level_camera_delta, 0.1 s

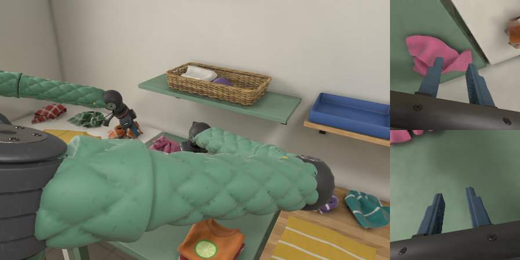R -6 677 1041, -20 83 52, 94 1 34, 32. L -260 643 1208, 38 87 33, -29 -23 93, 34. Base. Camera 1558, 1 46 89, 100 -3 0

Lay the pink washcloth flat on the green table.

R497505530500496500500 L510507514497492496500 B500500500
